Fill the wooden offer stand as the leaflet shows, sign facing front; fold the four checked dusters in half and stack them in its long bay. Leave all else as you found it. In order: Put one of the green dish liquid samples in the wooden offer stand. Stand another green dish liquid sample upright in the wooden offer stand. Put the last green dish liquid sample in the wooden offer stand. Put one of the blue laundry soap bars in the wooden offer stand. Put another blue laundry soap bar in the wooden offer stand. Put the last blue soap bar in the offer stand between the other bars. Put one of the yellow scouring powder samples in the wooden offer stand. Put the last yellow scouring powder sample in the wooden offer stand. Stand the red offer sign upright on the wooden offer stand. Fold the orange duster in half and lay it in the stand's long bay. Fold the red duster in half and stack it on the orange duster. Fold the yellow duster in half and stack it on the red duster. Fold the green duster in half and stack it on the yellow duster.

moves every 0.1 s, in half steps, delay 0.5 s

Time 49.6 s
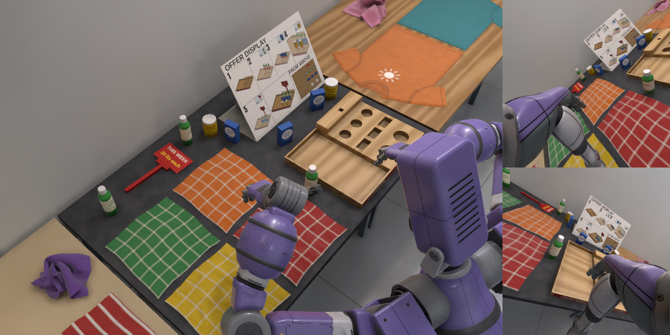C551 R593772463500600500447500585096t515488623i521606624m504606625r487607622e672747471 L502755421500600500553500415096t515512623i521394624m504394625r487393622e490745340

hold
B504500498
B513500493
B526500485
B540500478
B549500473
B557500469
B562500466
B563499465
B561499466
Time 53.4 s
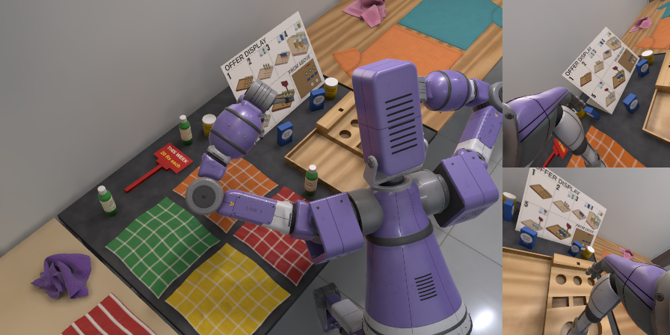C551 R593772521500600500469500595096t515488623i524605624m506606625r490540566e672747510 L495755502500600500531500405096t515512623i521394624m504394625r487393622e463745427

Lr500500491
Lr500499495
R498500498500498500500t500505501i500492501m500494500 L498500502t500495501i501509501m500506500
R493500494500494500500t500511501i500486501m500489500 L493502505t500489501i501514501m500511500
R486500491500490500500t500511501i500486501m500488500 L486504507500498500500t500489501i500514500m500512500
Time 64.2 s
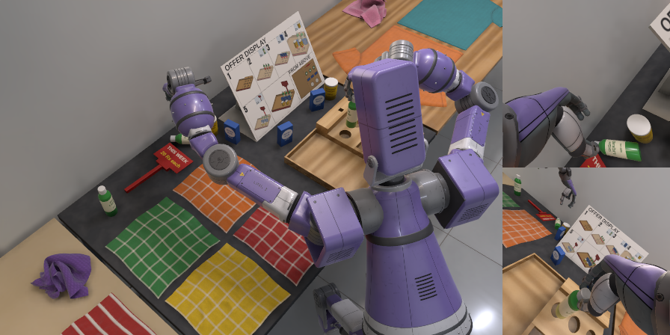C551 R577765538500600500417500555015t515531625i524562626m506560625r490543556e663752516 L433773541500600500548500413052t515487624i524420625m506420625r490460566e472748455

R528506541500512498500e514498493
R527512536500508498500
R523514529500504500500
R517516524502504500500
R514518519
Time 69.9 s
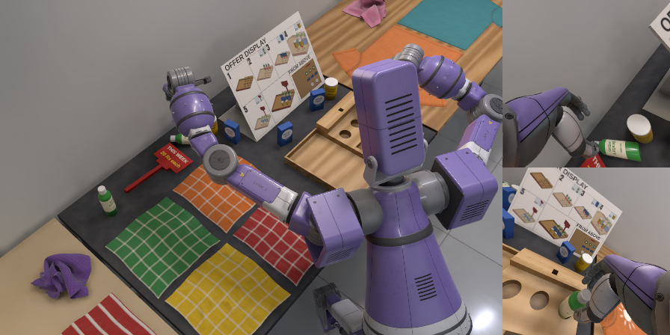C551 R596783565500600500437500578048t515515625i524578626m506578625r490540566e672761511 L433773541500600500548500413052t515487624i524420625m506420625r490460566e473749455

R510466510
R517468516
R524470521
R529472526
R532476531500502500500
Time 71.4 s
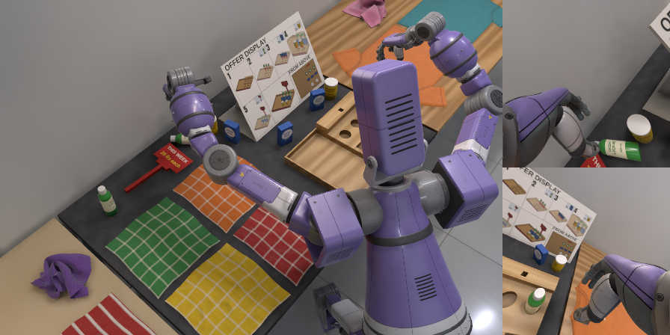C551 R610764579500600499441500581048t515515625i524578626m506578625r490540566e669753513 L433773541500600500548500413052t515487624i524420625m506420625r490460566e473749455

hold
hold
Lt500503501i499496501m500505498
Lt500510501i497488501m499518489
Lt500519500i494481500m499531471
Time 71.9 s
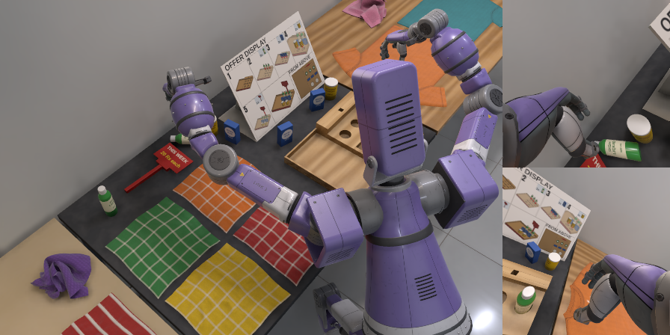C551 R614763583500600500444500583048t515515625i524578626m506578625r490540566e668752513 L433773541500600500548500413052t515487624i524420625m506420625r490460566e473749455

Lt500521498i494481498m500530458
Lt500516497i495487497m501516464
Lt500508498i498494498m501505482
Li498498499m501502493
Lm500501496
hold
L500502500500500502500t500491502i500504501
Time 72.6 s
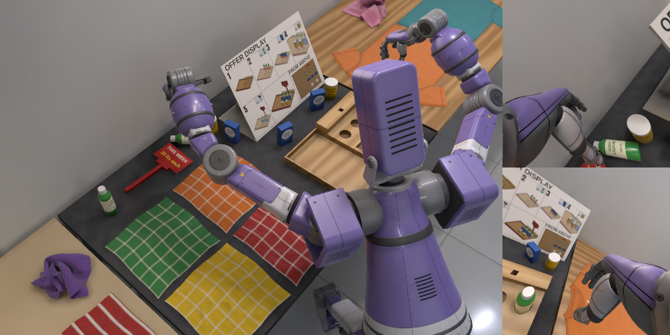C551 R614763583500600500444500583048t515515625i524578626m506578625r490540566e668752513 L433773541500600500548500413061t515501625i519403626m505446605r490460566e473749455

L500504500500504502500t500485501i500509501
L498508500499506504500t500484501i500512501
L496514499498510508500t500488500i500509500
L495520497498516512500t500489500i500510499
L495526497497520514500t500487500i500510500
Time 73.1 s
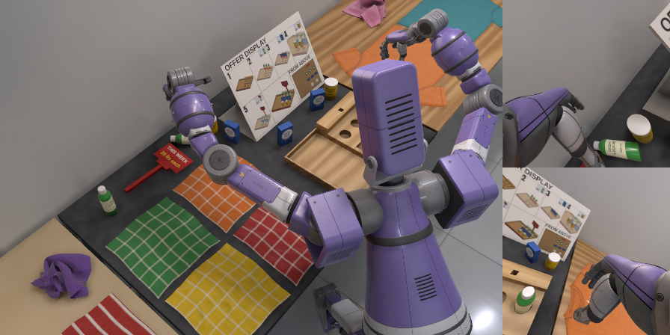C551 R614763583500600500444500583048t515515625i524578626m506578625r490540566e668752513 L433773541500600500548500413072t515513623i515396624m506456575r490460566e473749455

L495530497497520514500t500489500i500511500
L494530499497520514500t500497500i500506500
L494530499497522516500t500498500i500505500
L495530497497522516500t500498500i500504500
L495530497495522515500e495510487
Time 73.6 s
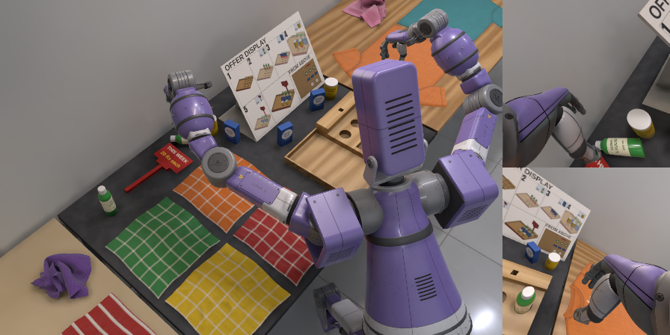C551 R614763583500600500444500583048t515515625i524578626m506578625r490540566e668752513 L432776541495600499543501410047t515495624i515409626m506456575r490460566e471751453

L495530497497522514500t500495499i500507499m500500499e492510488
L493530496497522514500t500501500i500501500e493510484
L493532496497522514500t500501500
L494526499497518514500t500501500
L495528497498516512500m500500501
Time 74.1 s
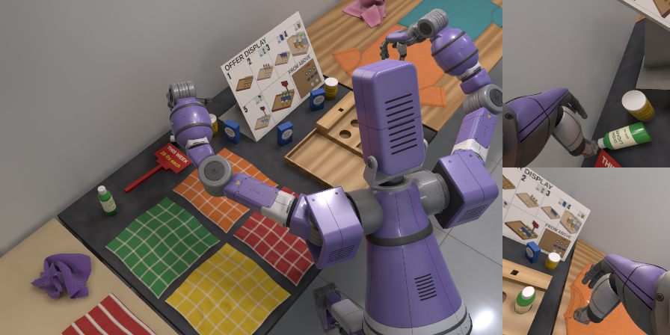C551 R614763583500600500444500583048t515515625i524578626m506578625r490540566e668752513 L430785540480598498522503402029t515483624i515422626m506456575r490460566e469755450

L494526499498512508500
L492524500499506504500
L491524502
L491520504
L493518505
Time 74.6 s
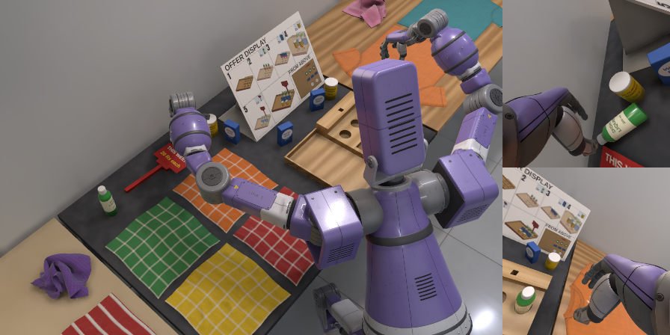C551 R614763583500600500444500583048t515515625i524578626m506578625r490540566e668752513 L428792539468595500503502400026t515482624i515425626m506457574r490460566e467758446

L493518503
L494514501
L496510501
L498506502
hold
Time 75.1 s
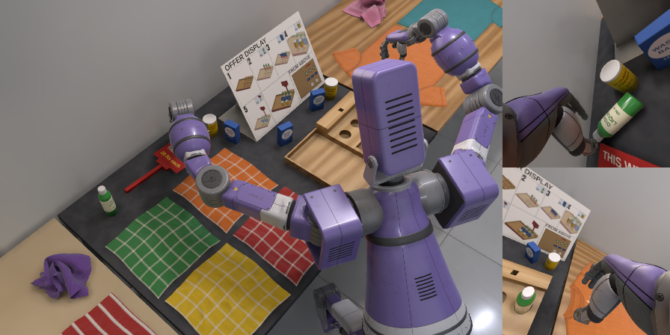C551 R614763583500600500444500583048t515515625i524578626m506578625r490540566e668752513 L425799539463593502496500400026t515481624i515425626m506457575r490460566e467761447

hold
hold
L498504500
L496506499
L496508499
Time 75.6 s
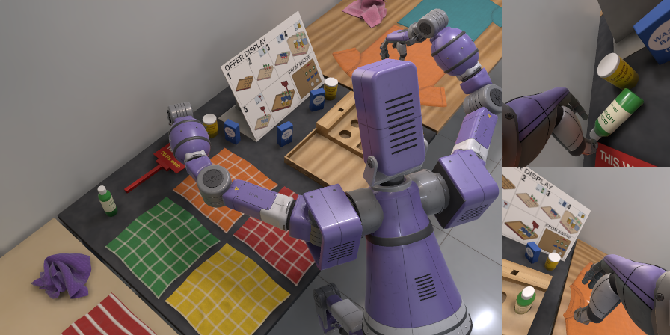C551 R614763583500600500444500583048t515515625i524578626m506578625r490540566e668752513 L424802540463593502496500400026t515481624i515425626m506457575r490460566e468763448

L496512501
L496514501
L496514501
L494514501
L494516501
L494514501
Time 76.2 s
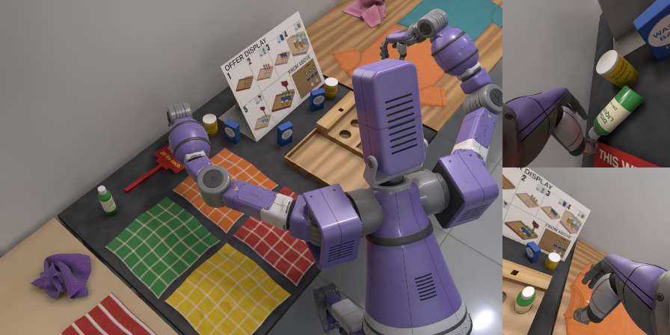C551 R614763583500600500444500583048t515515625i524578626m506578625r490540566e668752513 L423804540463593502496500400026t515481624i515425626m506457575r490460566e468763448

L496512499
L496510499
L496508499
hold
hold
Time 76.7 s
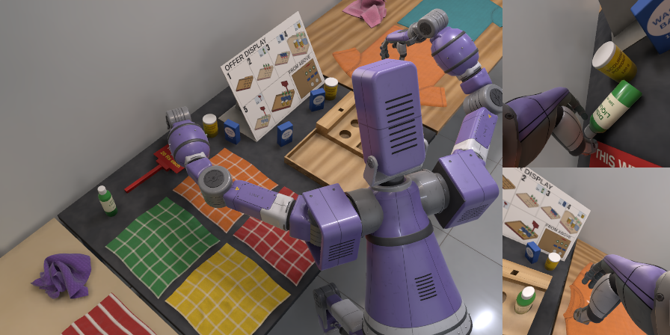C551 R614763583500600500444500583048t515515625i524578626m506578625r490540566e668752513 L422808540463593502496500400026t515481624i515425626m506457575r490460566e468765449

hold
Lt500496501i500505500
hold
Lt500496500i500506500
Lt500494500i500506500
Li500506500
Lt500495500i500506500
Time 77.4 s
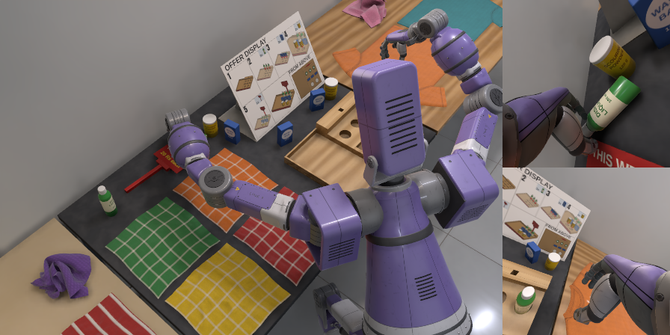C551 R614763583500600500444500583048t515515625i524578626m506578625r490540566e668752513 L421810540463593502496500400026t515481624i515425626m506457575r490460566e468766449

Lt500495500i500506500
Lt500495500i500506500
Lt500500499
Lt500496498i500505498m500500499
Lt500492498i501508497m500500497r500500497
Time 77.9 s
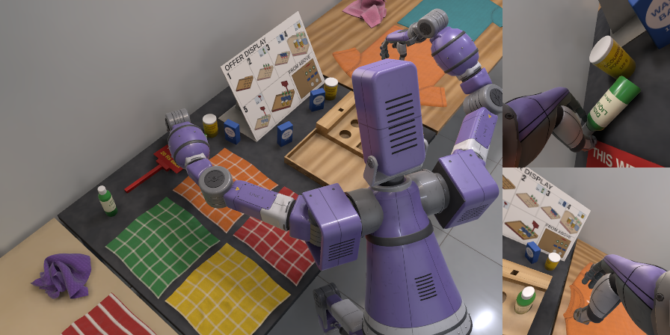C551 R614763583500600500444500583048t515515625i524578626m506578625r490540566e668752513 L421810540463593502496500400016t515475625i516432626m506457575r490460566e468766449

Lt501491498i501506498
L500500500t501491498i501506498m500500497r500500497
Lm500500497r500500497
Li501507498m500500497
Lm500500497r500500497
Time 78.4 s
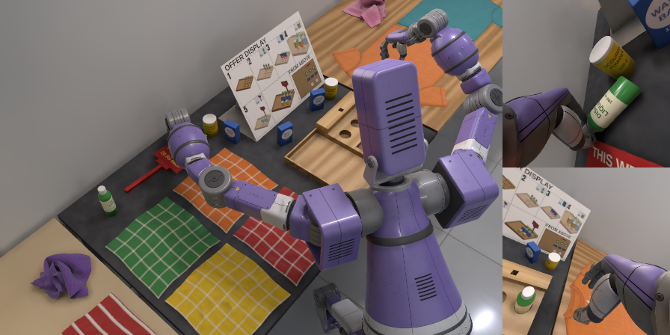C551 R614763583500600500444500583048t515515625i524578626m506578625r490540566e668752513 L421810540463593502496500400010t515473624i515438626m506457574r490460566e468766449

hold
Lm500500497r500499498
L500496500
L502492500m500500497r500499498
L502488500
L502484498498500498500
L504480499
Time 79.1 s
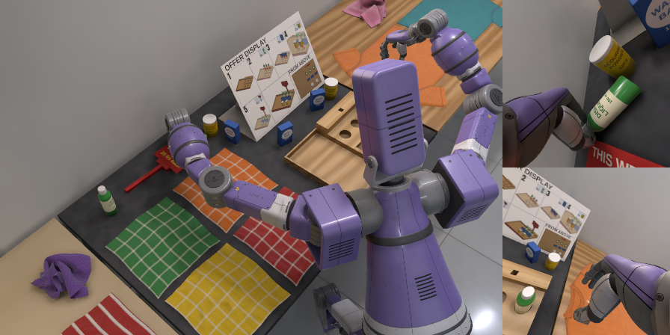C551 R614763583500600500444500583048t515515625i524578626m506578625r490540566e668752513 L421810540463593502496500400009t515471624i516438625m506456568r490460560e468766449

L506478499500500498500
L506478499500500498500
L508478500
L510478500500500498500
L508480500501500496500
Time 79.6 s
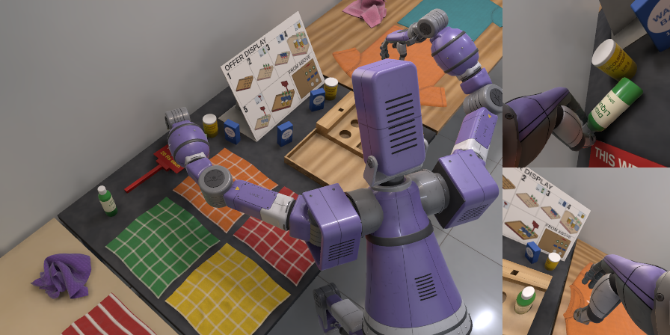C551 R614763583500600500444500583048t515515625i524578626m506578625r490540566e668752513 L421808540463593502496500400009t515471624i516438625m506456565r490458557e468765450

L510480500
L512480500498500498500
L513482499498500498500
L512482500
L513482499500500498500
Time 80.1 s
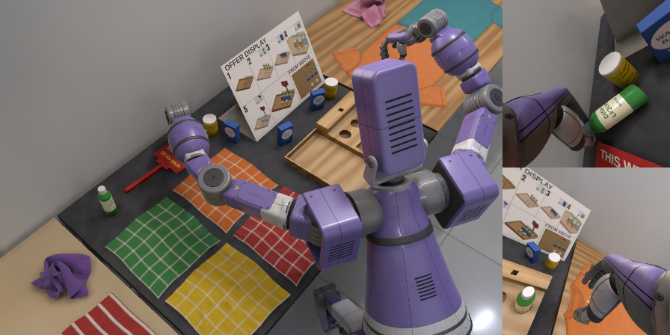C551 R614763583500600500444500583048t515515625i524578626m506578625r490540566e668752513 L423802540465594502496500400009t515471624i516438625m506456565r490458557e468763449

L515484499
L515484499500500498500e497488495
L515484499499500496500e501488496
L515484499e501492496
L515488499e499496496
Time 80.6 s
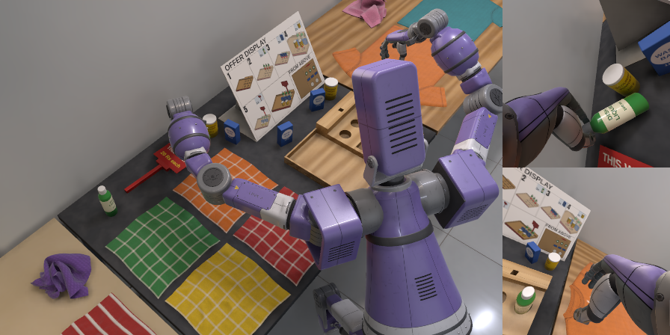C551 R614763583500600500444500583048t515515625i524578626m506578625r490540566e668752513 L426797540467594501496500400009t515471624i516438625m506456565r490458557e468761448

L516486499500500498500e497494493
L518486500
L519486498500500498500
L519488498499500496500
L518490500
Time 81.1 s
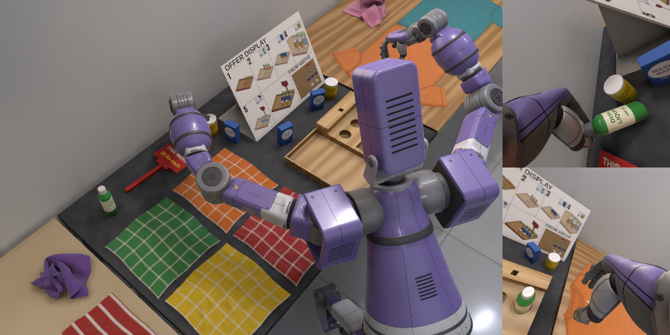C551 R614763583500600500444500583048t515515625i524578626m506578625r490540566e668751513 L430792539469595501496500400009t515471624i515438625m506456565r490458557e467758447

L518490500
L516492499500500498500
L513494499
L506496499
L504498501
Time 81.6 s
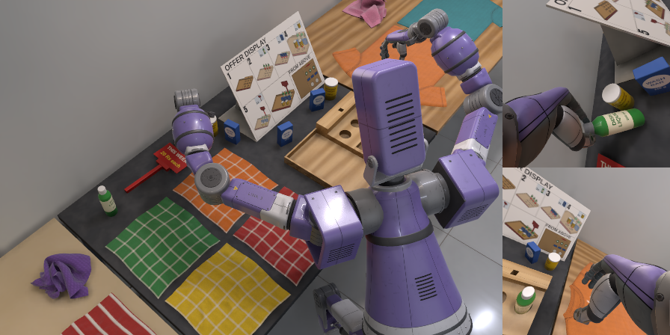C551 R614763583500600500444500583048t515515625i524578626m506578625r490540566e668752513 L435789539471596501496500400009t515471624i515438625m506456565r490458557e467757445

L502498500
hold
hold
L502498500500500498500
L504498501
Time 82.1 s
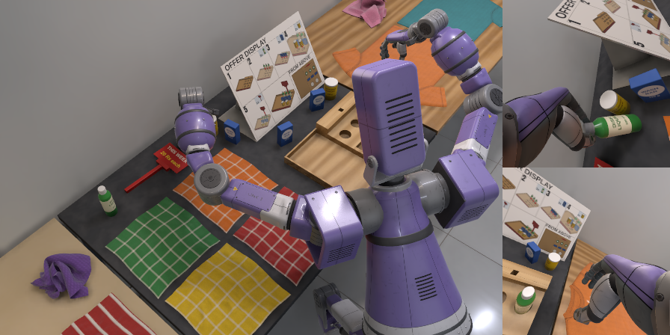C551 R614763583500600500444500583048t515515625i524578626m506578625r490540566e668752513 L439787539472596501496500400009t515471624i515438625m506456565r490458557e466757445

L508498500498500498500
L513496499499500496500
L515494499499500494500
L517494497500500492500
L518496500500500492500
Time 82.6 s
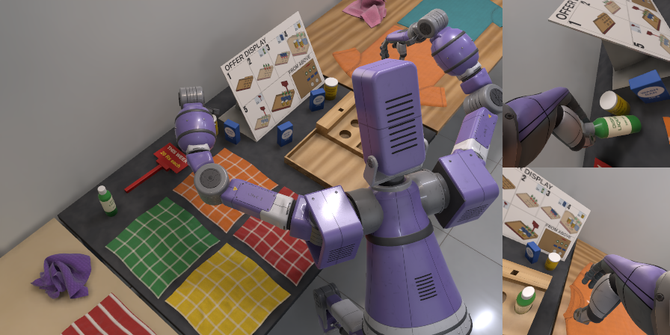C551 R614763583500600500444500583048t515515625i524578626m506578625r490540566e668752513 L439787539473596501496500400009t515471624i515438625m506456565r490458557e466757445

L518496500500500492500
L521496498500500492500
L519498498499500494500
L518498500499500494500
L520500500500502492500
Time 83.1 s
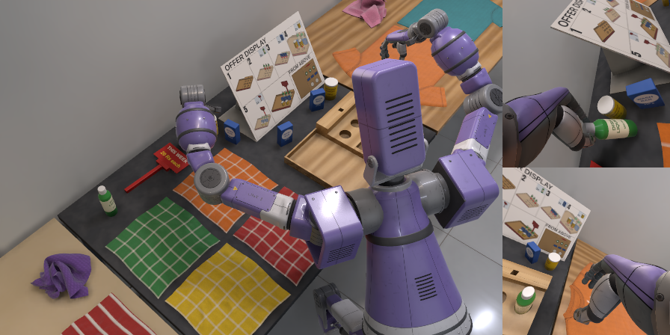C551 R614763583500600500444500583048t515515625i524578626m506578625r490540566e668752513 L442786539476597501496500400009t515471624i515438625m506456565r490458557e466756445

L519500498500500492500
L517502497500500492500
L516502499499500494500
L514502501499500494500t500493499i501508498r500499500
L510502500
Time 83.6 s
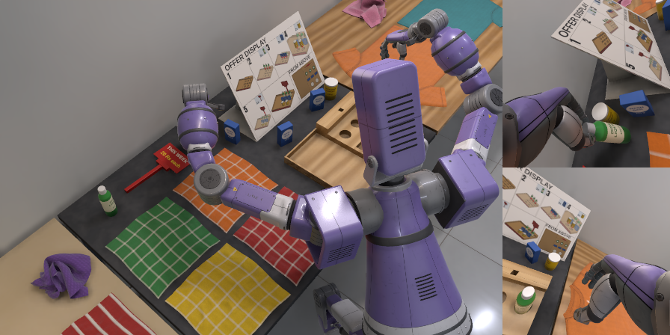C551 R614763583500600500444500583048t515515625i524578626m506578625r490540566e668752513 L448785538483599501496500400009t515471624i515438625m506456565r490458557e466756444

L506502499
hold
hold
hold
L500498500
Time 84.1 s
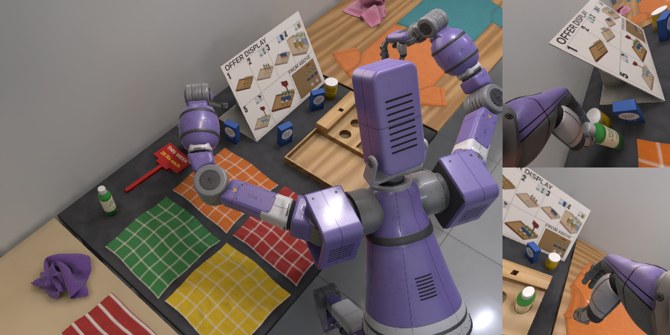C551 R614763583500600500444500583048t515515625i524578626m506578625r490540566e668752513 L453785538490600500496500400009t515471624i515438625m506456565r490458557e466757444

L500496500
L500488500
L500480498
L501474496
L499472496
L499468496e502484500
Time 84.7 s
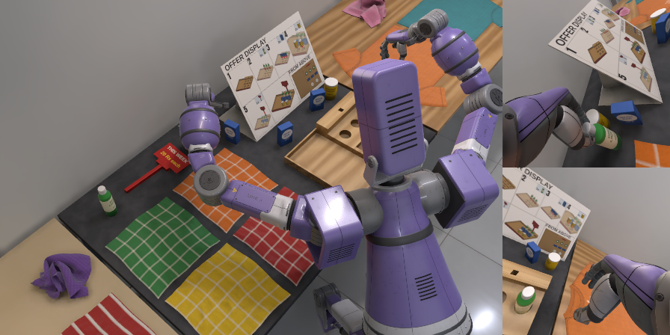C551 R614763583500600500444500583048t515515625i524578626m506578625r490540566e668752513 L454785538491600500496500400009t515471625i515438625m506456565r490458557e466757444

L501468494e501478496
L504468491e501482496
L508472489
L515474485
L523476478
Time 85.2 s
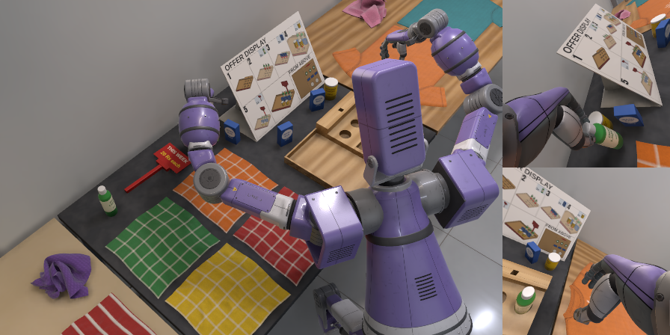C551 R614763583500600500444500583048t515515625i524578626m506578625r490540566e668752513 L454779537491600500496500400009t515471625i515438625m506456565r490458557e466755444

L528480473
L533482470
L537482467
L540482465
L539484467
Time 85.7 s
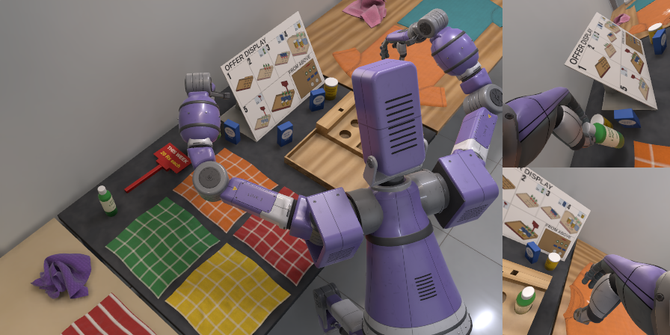C551 R614763583500600500444500583048t515515625i524578626m506578625r490540566e668752513 L456772535491600500496500400009t515471625i515438625m506456565r490458557e466751443

L539484467
L543486472
L546486477
L548490485498502498500
L555494493500504498500e502488500
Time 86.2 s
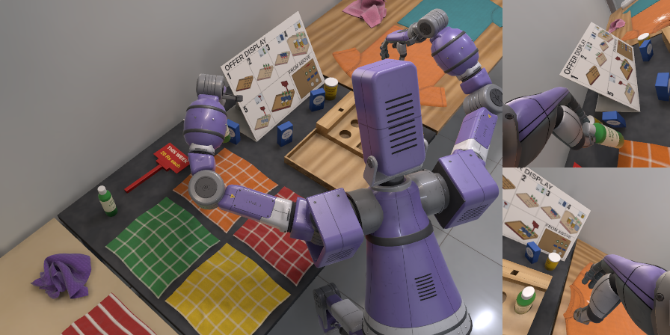C551 R614763583500600500444500583048t515515625i524578626m506578625r490540566e668752513 L465767526491600501496500400009t515471625i515438625m506456565r490458557e464751435

L559496500500504500500e504486509
L562498505500504500500
L562500507498504500500
L562500507498504498500
L564498507500504498500
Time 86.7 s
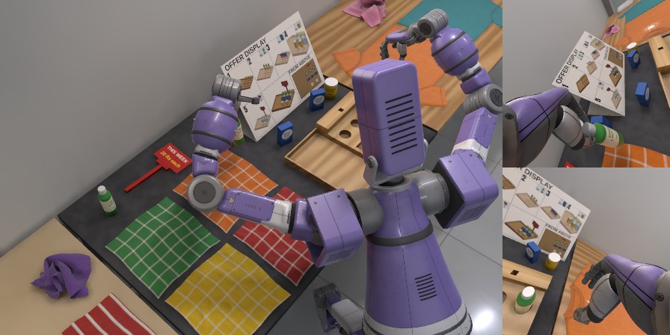C551 R614763583500600500444500583048t515515625i524578626m506578625r490540566e668752513 L477763519491600501495500400009t515471625i515438625m506456565r490458557e463750432

L564500507500504500500t501492498i501507498m500499500
L563500509500504500500
L563498509500506500500
L562498507e514486530
L562500507500504500500e516484530
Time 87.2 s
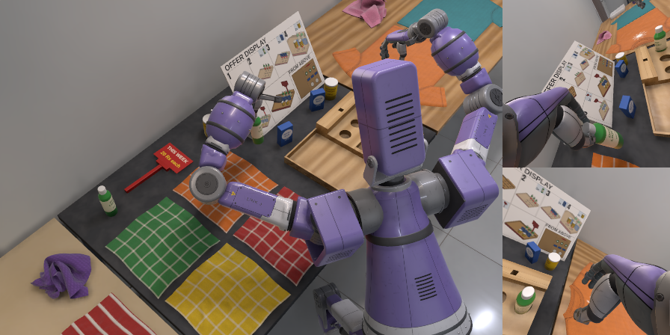C551 R614763583500600500444500583048t515515625i524578626m506578625r490540566e668752513 L496763521492600501491500400009t515471625i515438625m506456565r490458557e465748437

L562500509500504498500e518488532
L562500509500504498500e523488537
L562498507500504500500e525486538
L564498507500504500500e525488538
L562500507500504500500e526484534
